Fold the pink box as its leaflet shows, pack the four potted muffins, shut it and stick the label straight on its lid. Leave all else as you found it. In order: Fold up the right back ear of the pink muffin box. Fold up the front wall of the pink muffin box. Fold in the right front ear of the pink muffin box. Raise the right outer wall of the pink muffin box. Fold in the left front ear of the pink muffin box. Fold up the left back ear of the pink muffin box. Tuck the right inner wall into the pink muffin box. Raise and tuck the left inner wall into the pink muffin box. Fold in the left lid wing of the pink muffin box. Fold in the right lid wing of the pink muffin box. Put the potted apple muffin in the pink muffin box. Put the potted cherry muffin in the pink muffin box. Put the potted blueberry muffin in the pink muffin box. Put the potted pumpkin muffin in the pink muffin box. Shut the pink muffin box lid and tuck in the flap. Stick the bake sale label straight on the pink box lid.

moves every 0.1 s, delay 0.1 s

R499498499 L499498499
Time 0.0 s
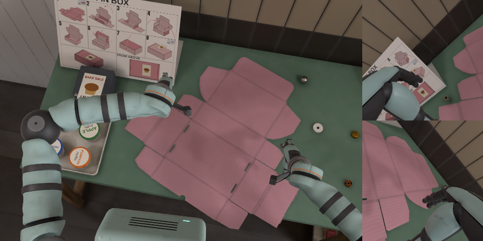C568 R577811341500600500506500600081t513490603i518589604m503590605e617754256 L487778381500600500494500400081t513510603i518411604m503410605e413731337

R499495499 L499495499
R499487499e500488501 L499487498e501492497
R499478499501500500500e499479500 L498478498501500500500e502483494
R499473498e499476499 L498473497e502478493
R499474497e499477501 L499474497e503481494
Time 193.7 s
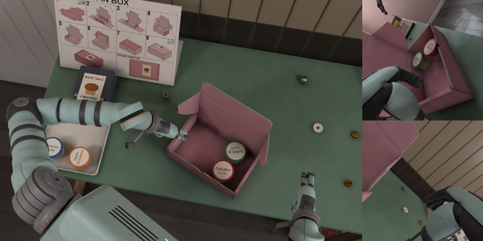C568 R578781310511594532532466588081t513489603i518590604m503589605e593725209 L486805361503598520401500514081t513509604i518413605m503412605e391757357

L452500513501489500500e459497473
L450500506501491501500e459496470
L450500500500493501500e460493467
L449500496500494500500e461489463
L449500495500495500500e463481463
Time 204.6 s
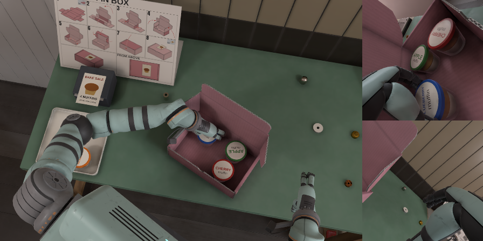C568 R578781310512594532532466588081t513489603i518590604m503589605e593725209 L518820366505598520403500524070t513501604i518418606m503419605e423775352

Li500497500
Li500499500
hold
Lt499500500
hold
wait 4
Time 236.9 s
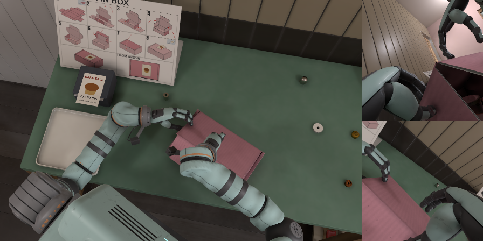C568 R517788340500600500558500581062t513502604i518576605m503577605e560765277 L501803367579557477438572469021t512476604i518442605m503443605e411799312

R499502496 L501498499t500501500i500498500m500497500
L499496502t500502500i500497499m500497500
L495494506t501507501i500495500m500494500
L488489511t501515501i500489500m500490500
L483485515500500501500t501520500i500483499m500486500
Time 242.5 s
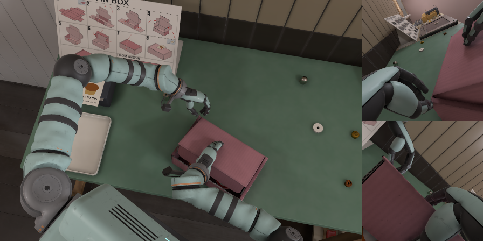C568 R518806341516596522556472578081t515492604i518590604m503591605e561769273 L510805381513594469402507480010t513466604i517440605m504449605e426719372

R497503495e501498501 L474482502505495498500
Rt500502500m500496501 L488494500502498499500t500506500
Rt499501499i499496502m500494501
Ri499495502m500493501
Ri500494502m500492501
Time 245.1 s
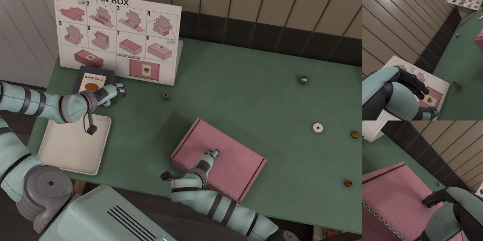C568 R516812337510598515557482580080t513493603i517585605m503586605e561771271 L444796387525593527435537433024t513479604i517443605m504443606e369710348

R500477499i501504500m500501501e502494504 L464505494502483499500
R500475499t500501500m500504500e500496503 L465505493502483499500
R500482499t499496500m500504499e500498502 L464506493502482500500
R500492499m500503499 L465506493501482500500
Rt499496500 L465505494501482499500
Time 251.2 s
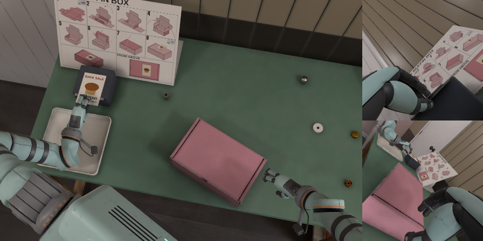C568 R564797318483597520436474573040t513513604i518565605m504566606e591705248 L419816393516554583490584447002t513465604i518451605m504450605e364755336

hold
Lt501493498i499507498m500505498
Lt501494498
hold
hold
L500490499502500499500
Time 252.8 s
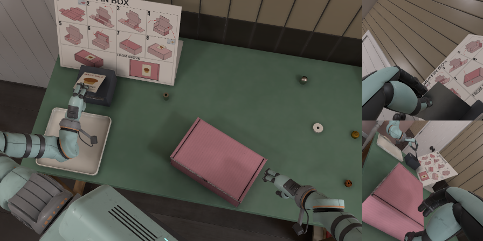C568 R564797318483597519436474573040t513513604i518565605m504566606e591705248 L420801398517542589492591458000t513463603i518454605m503453604e360752333

L506472500511501498500e498505493
L521479488509503498500e503510497
L536490476505505499500e508516500
L542497472502507500500e512520502
L543498471501507500500e513520503
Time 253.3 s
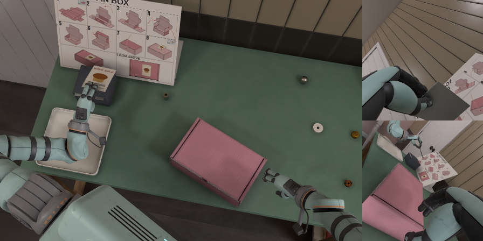C568 R564797318483597519436474573040t513513604i518565605m504566606e591705248 L434791391524530592492595471000t513463603i518454605m503453604e362758331

L544498471501507499500e516521504
L544498470501508499500t500493498
L543498470501508500500
L543499470501507500500
L544499471501507500500e525522505
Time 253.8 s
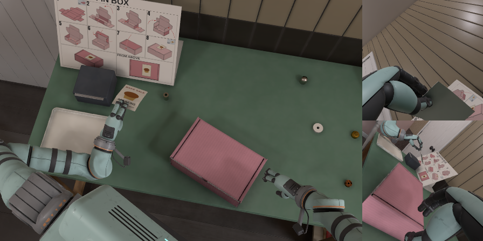C568 R564797318483597520436474573040t513513604i518565605m504566606e591705248 L456791377534528590490596474000t513463604i518454605m503453604e370768332

L544499471501508500500e528520507
L544499471500508500500e529520504
L544499471500508500500e531520502
L543498470501508500500e533519502
L543498470501508500500e535518501
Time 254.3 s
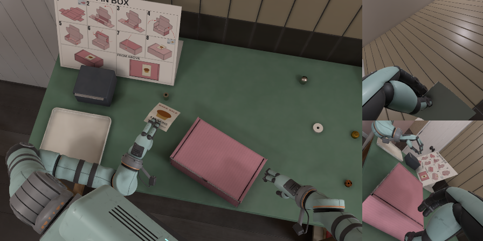C568 R564797318483597520436474573040t513513604i518565605m504566606e591705248 L483790359547526584487596477000t513463604i518454605m503453604e389783333

L544500471500507500500e538518498
L544500470500505500500e540517495
L544501470500504500500e543517492
L543502470e544516488
L542504470e543514484
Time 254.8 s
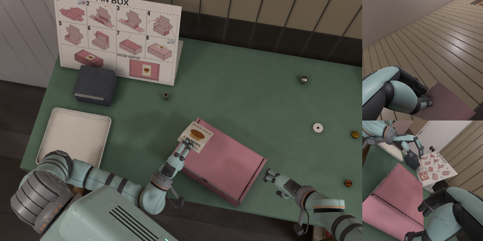C568 R564797318483597520436474573040t513513604i518565605m504566606e591705248 L508791344553526581486597479000t513463604i518454605m503453604e411793329

L539507472499501501500e540510482
L527514481497501502500
L514522490495501503500
L504525496494501503500
L499524499495501503500
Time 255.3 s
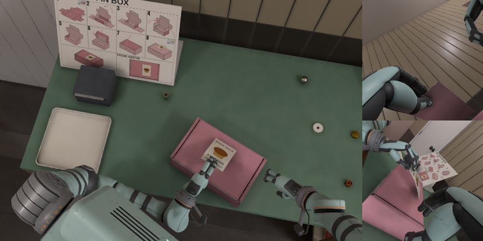C568 R564797318483597520436474573040t513513604i518565605m504566606e591705248 L521799335552531579483595474000t513463604i518454605m503453604e424796321

L498519500496501503500t500493497i499507497m500503500
L499513500497500502500
L499506499498500501500
hold
L499499500
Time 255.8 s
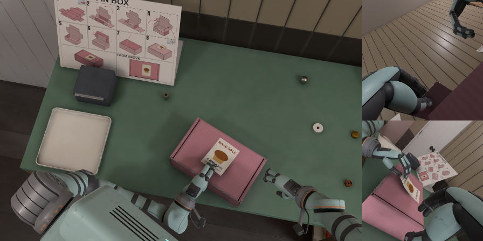C568 R564797318483597520436474573040t513513604i518565605m504566606e591705248 L521808334552538577479593469000t512463604i517454605m503453605e424797318

hold
R497498501
R491500509498498498500 L498498499500498500500
R484503518497496496500 L498498499500497500500
R475506529496494495500 L497499499500497500500
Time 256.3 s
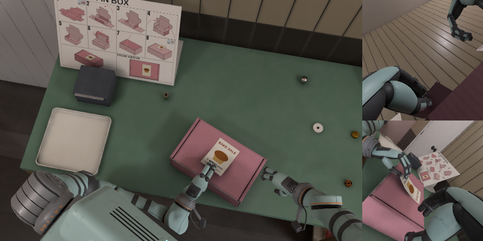C568 R561798322485597517434477571040t513513604i518565605m504566606e589704254 L521808334550538578480593468000t512463604i517454605m503453605e424798317

R468508538494493493500 L497499498500497500500
R465509541493492492500
R465509540493492492500
R465508539494492493500
R466508536496493494500 L498498499
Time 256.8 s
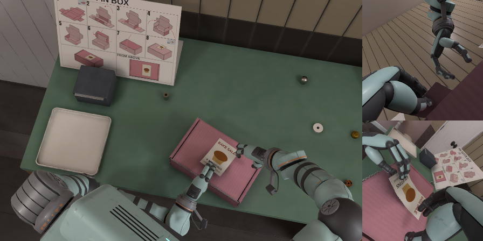C568 R543804343496600502421495562040t513513604i518565605m504566606e569704285 L520808334548538579480593468000t512463604i517454604m503453606e425798315

R469510528498496496500e467514529
R474511520499498498500e478516518
R486509510
R496508502
R500508499
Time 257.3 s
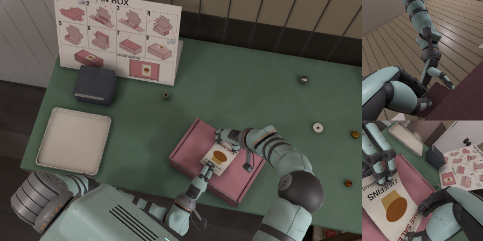C568 R533810353500600499419500558040t513513604i518565605m504566606e558711294 L520808334548538579480593468000t512463604i517454604m503453606e425799315

R500508498
R500507498
hold
Rt500501501
Ri500501501
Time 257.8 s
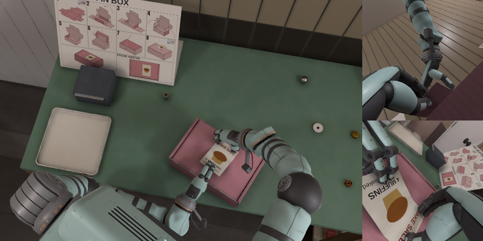C568 R532810353500600500419500558040t513512604i518565605m503565605e558712294 L520808334548538579480593468000t512463604i517454604m503453606e425799315

Lt500494498i500504499
Rt499501500 Lt500498499i500501499m500501499
Ri500501500 Lt500501500i500499500m500499500
Lt500501500i500499500m500498500
Rm500502501 Lt500502500i500498500m500498500
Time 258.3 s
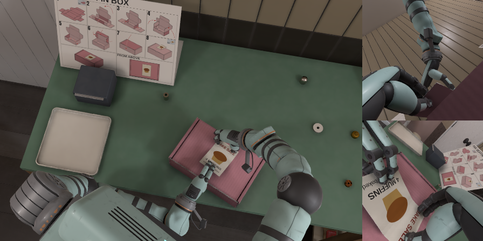C568 R532810353500600500419500558040t513513604i518565605m503565605e558712294 L520808334548538579480593468000t512464604i517453605m503452606e425799315

Lt500503500i500497500m500497500
Lt500508500i500494500m500494500
Lt501512500i500492501m500493500
Lt501513500i500494501
Rt499501500i500501500 Lt501511500i501497501
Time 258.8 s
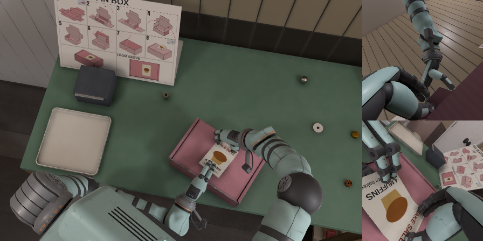C568 R532810353500600500419500558040t513513604i518565605m503565605e558712294 L520808334548538579480593468018t512476604i517446605m503445605e425799315

Rm500502502 Li501499500
hold
Lt501504500
Rt499502500i500502500m500503502 L500499499
Lt501503501
L499498499
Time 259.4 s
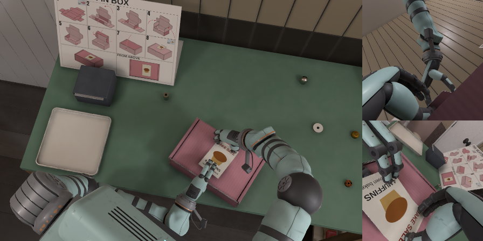C568 R532810353500600500419500558041t513512604i518566605m503565605e558712294 L520807334548538579480593468022t512479604i518445605m503444605e425799315

Ri500499500 L499498498
L498498497t501500500
L496498494
Rm500504502 L494498491t500497500e498500497
L492497489t499497500e496500496
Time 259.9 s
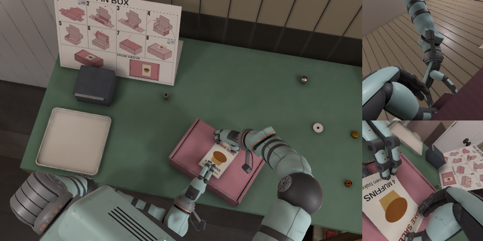C568 R532810353500600501419500558041t513513604i518566605m503565605e558712294 L519807332548538579480593468023t513480604i518445605m503444605e423799315

L489495484t499497500e492502493
L487494480e491503491
L491495487
L497498496500499500500
hold
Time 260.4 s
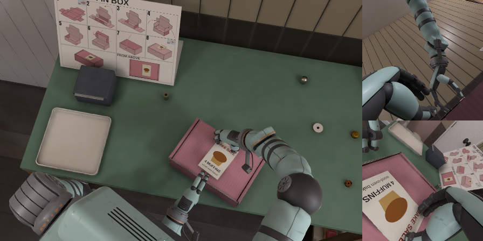C568 R532810353500600501419500558040t513513604i518566605m503565605e558712294 L514805324548538579480593468020t513477604i518445605m503444605e420799312

Rm500504502
Rt499503500
hold
L500499501
Rm500505502
Rt499502501 L500499501
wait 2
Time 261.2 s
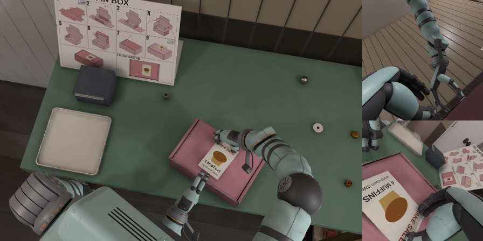C568 R532810353500600500419500559040t513514605i518566605m503566605e558712294 L514805325547538580481593468020t513477604i518445605m503444605e420800311

Rm500504502
R500503498 L499493499498500501500t500506500i500494500m500495500
R498497496 L496484495495500503500t500511500i500488500m500489500
R495494490t499501499m500504502 L487479499492501505500t500516500i500483500m500484500
R490495483t500499499 L474478511490501506500t500518500i500482500m500482500
